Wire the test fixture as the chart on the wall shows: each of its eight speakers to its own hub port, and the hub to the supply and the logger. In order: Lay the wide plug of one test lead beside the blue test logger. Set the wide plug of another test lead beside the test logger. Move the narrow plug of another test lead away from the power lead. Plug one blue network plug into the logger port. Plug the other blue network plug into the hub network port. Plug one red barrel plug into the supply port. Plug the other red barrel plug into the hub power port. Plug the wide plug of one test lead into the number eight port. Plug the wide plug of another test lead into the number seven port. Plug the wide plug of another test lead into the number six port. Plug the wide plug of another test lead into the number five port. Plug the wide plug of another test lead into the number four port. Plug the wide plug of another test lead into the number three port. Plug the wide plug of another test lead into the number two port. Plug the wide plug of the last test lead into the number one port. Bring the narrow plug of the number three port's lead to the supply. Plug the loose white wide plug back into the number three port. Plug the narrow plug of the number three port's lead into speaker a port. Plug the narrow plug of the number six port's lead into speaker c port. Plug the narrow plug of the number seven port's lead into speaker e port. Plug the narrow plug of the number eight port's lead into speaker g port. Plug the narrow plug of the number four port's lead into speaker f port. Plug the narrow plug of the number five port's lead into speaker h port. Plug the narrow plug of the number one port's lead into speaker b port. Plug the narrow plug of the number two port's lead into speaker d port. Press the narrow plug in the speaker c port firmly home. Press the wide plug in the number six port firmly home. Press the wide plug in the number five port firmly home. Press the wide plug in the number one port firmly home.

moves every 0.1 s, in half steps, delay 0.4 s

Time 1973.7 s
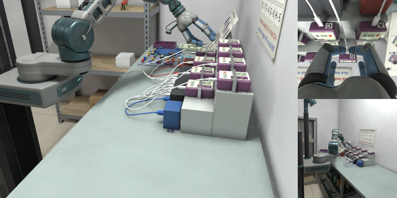C526 R563572552564575483569453555068t500482657i517500656m500569666r431500666e469510523

Rm500507496r493500496
Rm500507496r493500496
Rm500507496r492500496
hold
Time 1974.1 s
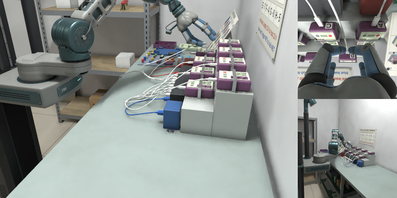C526 R563572552564575483569453555073t500482657i517500656m500575663r425500663e469510523

hold
hold
hold
hold
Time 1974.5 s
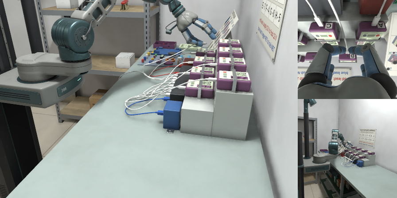C526 R563572552564575483569453555081t500482657i517500656m500582659r417500659e469510523

hold
hold
hold
hold
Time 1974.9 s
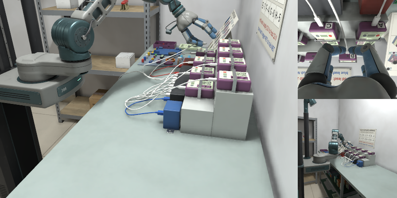C526 R563572552564575483569453555083t500482657i517500656m500584658r415500658e469510523

R505500498
R515500497499502502500
R528500494
R538500492501504503500
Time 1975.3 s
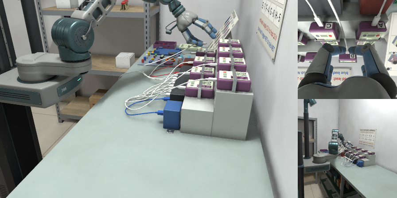C526 R563572552564575483569453555083t500482657i517500656m500584658r415500658e469510523

R537500490501504503500
R530500493501502503500
R520498497
R511498497
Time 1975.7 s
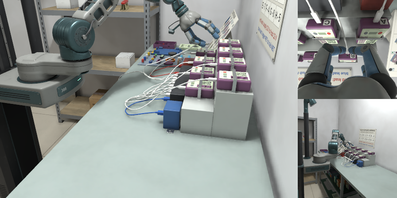C526 R568572551563576481571454554083t500482657i517500656m500584658r415500658e473512525

hold
R503500499
hold
hold
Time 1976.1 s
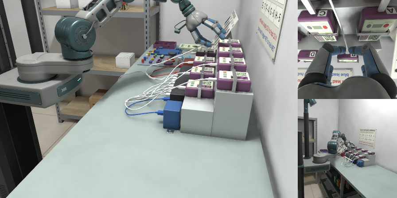C526 R573572550561577481572455553083t500482657i517500656m500584658r415500658e476514527

hold
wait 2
R503500499
R506500496
R508500497
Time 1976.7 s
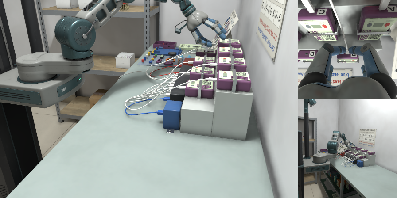C526 R573572549562576481572455553083t500482657i517500656m500584658r415500658e476514527

R508500497
R508498497
R509498496500502500500
R509498496
R509498496
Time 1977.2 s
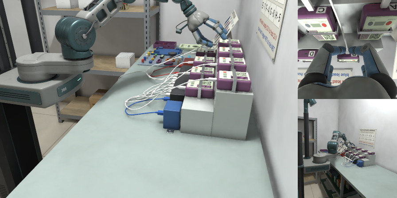C526 R575572549562576481572455553083t500482657i517500656m500584658r415500658e477515527

R510498494
R511498492
R513498493
R513498491
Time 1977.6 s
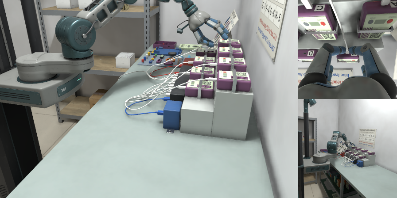C526 R575572549561577481572456553083t500482657i517500656m500584658r415500658e478516528

R512500490501500498500
hold
hold
hold
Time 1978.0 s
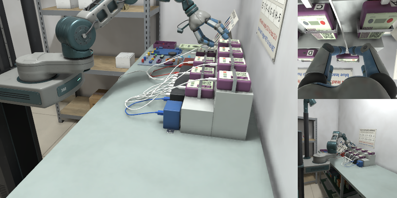C526 R576572549561577481572456553083t500482657i517500656m500584658r415500658e478516528

R512500490
hold
R514500489499498497500
R515500488
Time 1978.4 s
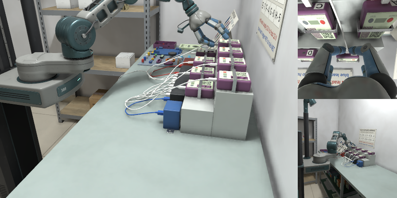C526 R576572549561577481572456553083t500482657i517500656m500584658r415500658e478516528

R515500488499498497500
R515500488498498499500
R518500487
R513500488499500497500
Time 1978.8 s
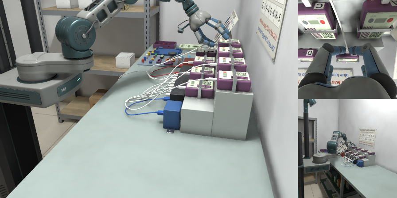C526 R576572549561577482572456554083t500482657i517500656m500584658r415500658e478516527

R513498488
hold
hold
hold
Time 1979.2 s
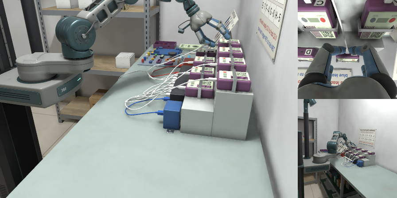C526 R577572548561577482571457556083t500482657i517500656m500584658r415500658e478516527

R514498487
hold
R516498486
Re505510494
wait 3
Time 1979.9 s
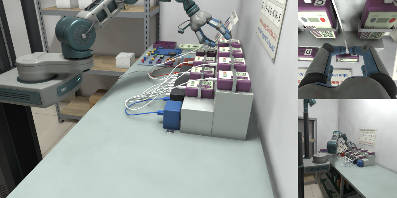C526 R577572548561577483571457556083t500482657i517500656m500584658r415500658e478516527

R514500487
R513500488
R510500489
R509500491
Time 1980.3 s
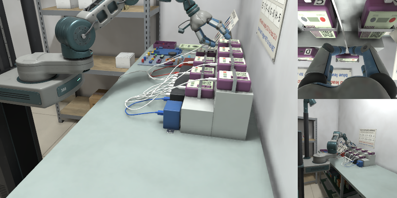C526 R577572548561577483570457556083t500482657i517500656m500584658r415500658e479517526

R508500493
R505500494
R505500496
R502500496
R501500498
hold
R500498500
hold
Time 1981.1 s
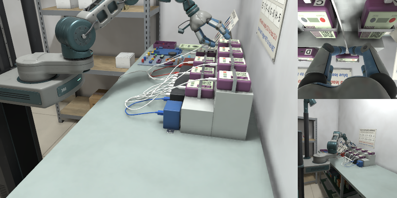C526 R577572549562577482571456556083t500482657i517500656m500584658r415500658e478516527

hold
Rt500492500i508500499m500499499r498500499
Rt500489500
R500500500t500487499i508500499
R500500500t500494500i508500500
R501500498t500502501i502500501
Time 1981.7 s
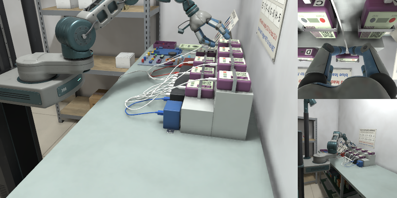C526 R577572549562576482571456555083t500482657i517500656m500584658r414500658e478516527

Rt500506501i499500502
Rt500505501i497500502
hold
hold
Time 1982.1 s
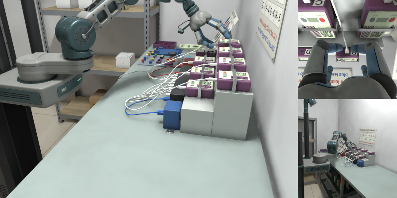C526 R577572549562576482570456556094t500470656i527500655m500583657r413500657e478516527

hold
R498496499
R496490500
R492478503502500505500
R487468503503498511500
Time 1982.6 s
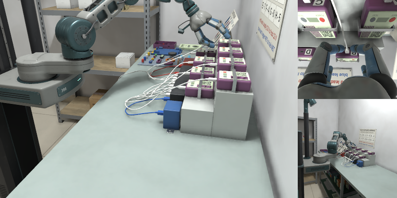C526 R577572549562576482570456556088t500476657i525500657m500583657r413500657e478516527

R485460503506498519500
R486460502508500524500
R488468505507500522500
R488478505505500516500
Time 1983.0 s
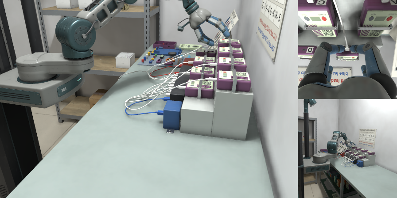C526 R575568549559579483572458555088t500476657i525500657m500583657r413500657e478514527

R491488500503500508500
R496496498501500503500
hold
hold
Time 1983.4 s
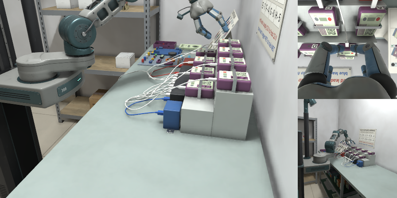C526 R573561550548587488577465554088t500476657i525500657m500583657r413500657e480514532

hold
hold
R488498501
R471494503501502498500
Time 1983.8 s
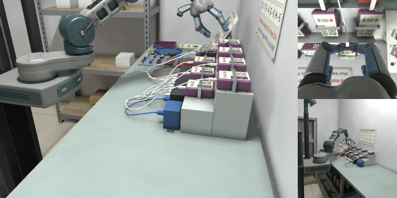C526 R572560550546588489578467554088t500476657i525500657m500583657r413500657e480515535

R448486505499502497500
R429484507499504497500e456466464
R413486512499504497500
R405492510499504497500
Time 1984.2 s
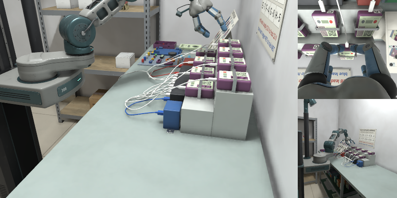C526 R569560551546588488578466553088t500476657i525500657m500583657r413500657e478512532

R398502511499504497500
R392514514499504497500
R387522514497504496500
R385524513497504496500
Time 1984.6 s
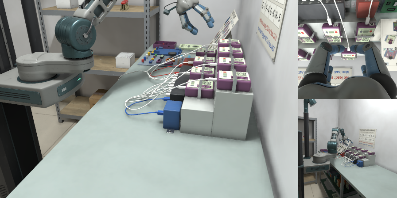C526 R552557552549586486578464552088t500476657i525500657m500583657r413500657e467504523

R384526515497504496500e440496485
R383528514499504497500
R383528514499504497500
R384528515497504496500
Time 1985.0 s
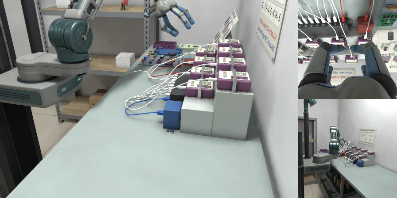C526 R529561555552584484577461550088t500476657i525500657m500583657r413500657e453499517

R389532515497504496500
R394538513496506498500
R404546512496504498500
R413554512497502496500
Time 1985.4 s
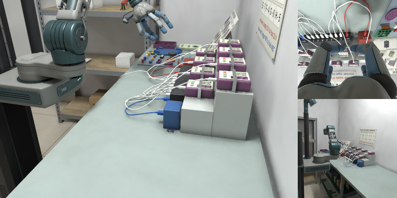C526 R504566558555582482577459548088t500476657i525500657m500583657r413500657e440499515

R419560508499502497500
R421562509499504497500e466516523
R421562509e469510529
R423562510496502498500e468510531
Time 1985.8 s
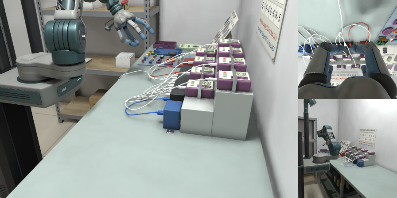C526 R486574560557580479577457547088t500476657i525500657m500583657r413500657e432500517

R429562507497502496500e469512534
R438560507e474512534
R454558506e481514528
R467554503e486514527
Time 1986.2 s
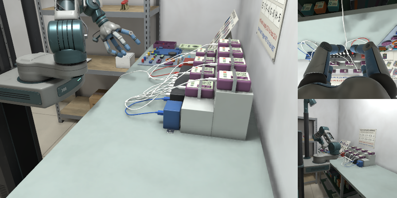C526 R467589562559577477577455546088t500476657i525500657m500583657r413500657e422504523

R479550501e491516522
R486546502e494516521
R493534501e496516512
R496522500500500500500
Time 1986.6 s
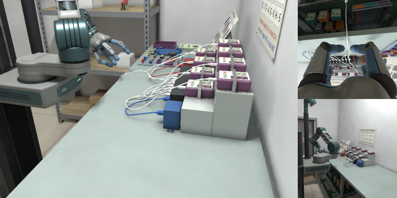C526 R456602563560576476576454546088t500476657i525500657m500583657r413500657e417507530

R496510500
hold
R500500500
hold
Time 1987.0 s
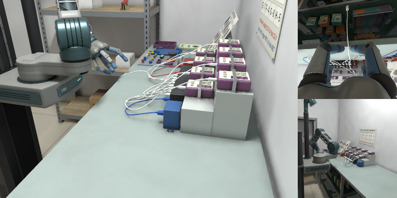C526 R454609563560576476576454546088t500476657i525500657m500583657r413500657e416511533

hold
R503504499
R506512496
R512522495500498500500
R514530494502496501500
R514534494501496503500
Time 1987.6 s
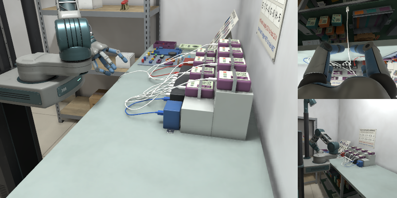C526 R454610564560576476576454546088t500476657i525500657m500583657r413500657e416511533

R514534494
R513530496500498500500
R513524496
R511518497502498501500
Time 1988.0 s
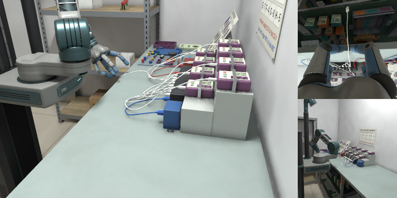C526 R456615563560577477576454547088t500476657i525500657m500583657r413500657e417514534

R508516497
R505510498
R504506500
hold
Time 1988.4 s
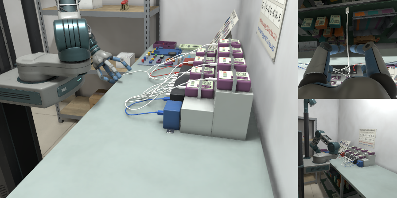C526 R459621562560577478575455548088t500476657i525500657m500583657r413500657e418517536

hold
hold
Rt500507501i495500500
hold
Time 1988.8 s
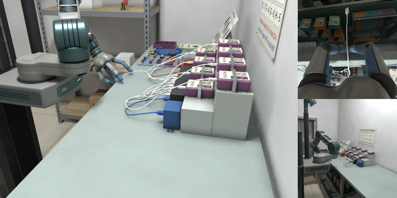C526 R460623561560577478575455548088t500476657i525500657m500583657r413500657e418518536

Rt500507501i495500500
Rt500510499i495500500
Rt500510498i495500500
Rt500507498i495500500
Ri495500500
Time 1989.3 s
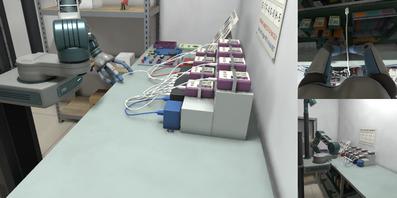C526 R461623561560577479575455548082t500482658i521500657m500583657r413500657e418518536

Ri495500500
Ri494500499
Ri493500498
hold
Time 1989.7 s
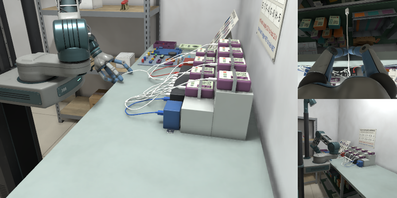C526 R461623561560577479575455548074t500490658i515500658m500583657r413500657e418518536

hold
R498496499
R497492501
R496484500
R495476502
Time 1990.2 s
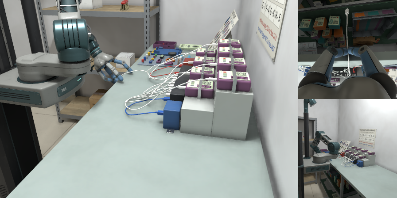C526 R461623561560577479575455548074t500490658i514500659m500583657r413500657e418518536

R496466500
R497458501499498502500
R501448498501496503500
R505440496501496503500
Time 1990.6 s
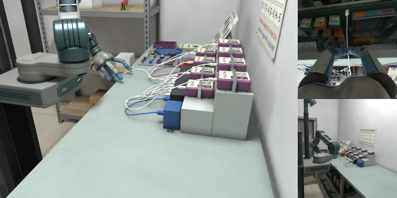C526 R460621562560577479575455548074t500490658i514500659m500583657r413500657e418516535

R510436494500496504500e517448471
R513436496502494505500
R517434493501492507500
R520432488501492507500
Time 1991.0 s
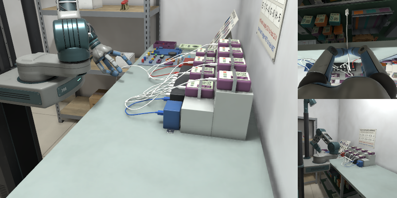C526 R460609561559578481575456549074t500490658i514500659m500583657r413500657e420508529

R524432488503490508500
R527434487503490508500
R527436487501490507500
R528440485501488507500
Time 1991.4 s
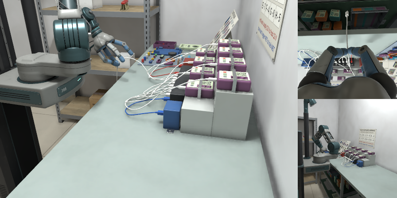C526 R463595560556582485574459553074t500490658i514500659m500583657r413500657e424497519

R532446485501488507500
R534450482501488507500i495500498
R533456483501490507500
R528462485499490506500
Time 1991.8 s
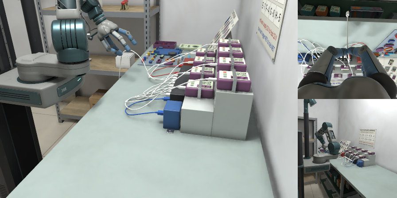C526 R469582557552585491572463559073t500491657i513500658m500583657r413500657e429490507

R522470489500492504500
R515480492501496503500
R506492496500498500500
hold
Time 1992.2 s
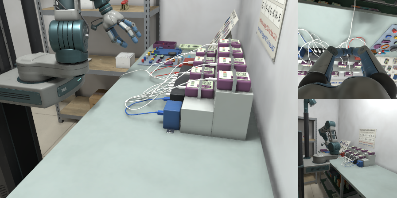C526 R475572554547588496568466565073t500491657i512500658m500583657r413500657e432486497

R500500500
hold
hold
hold
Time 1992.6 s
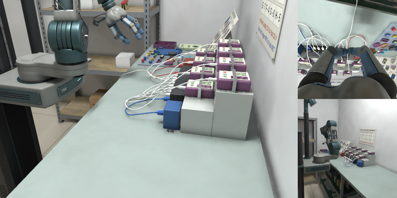C526 R477570553547588497567467566073t500491657i512500658m500583657r413500657e433485494

hold
hold
hold
hold
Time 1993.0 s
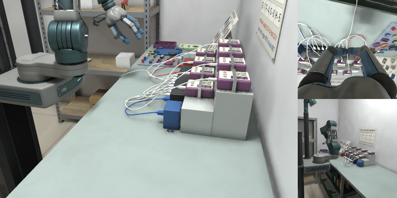C526 R477570553547588497567467566073t500491657i512500658m500583657r413500657e433485494

hold
hold
hold
hold
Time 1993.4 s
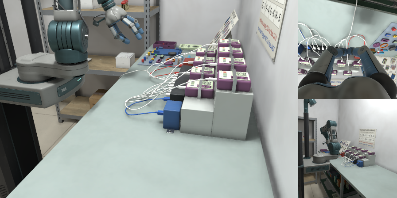C526 R477570553547588497567467566073t500491657i512500658m500583657r413500657e433485494

hold
hold
hold
hold
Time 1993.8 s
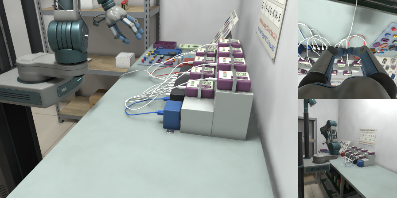C526 R477570553547588497567467566073t500491657i512500658m500583657r413500657e433485494

hold
hold
hold
hold
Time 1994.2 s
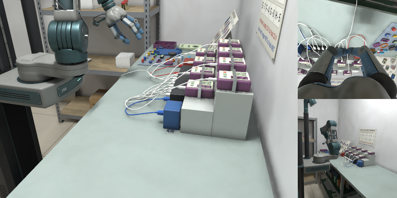C526 R477570553547588497567467566073t500491657i512500658m500583657r413500657e433485494

hold
hold
Rt500493499i505500500m500501501r495500499
Rm500512496r488500495
